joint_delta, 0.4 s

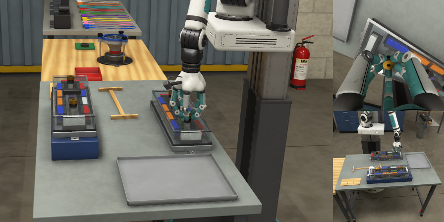R joints -61 38 120 0 22 169, 273 384 945, 0 0 -100, -31 -95 0, 25, tips 0 -20 146, 19 -6 146, 12 17 147, -11 16 146, -19 -6 146. Torso joints 836. Base. Camera 540 2069 1583, -11 -93 -35, -99 10 5

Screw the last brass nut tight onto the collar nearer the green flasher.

R501497504504495165504t500498500i503499500m501502500r498503500l497499500 B500500500
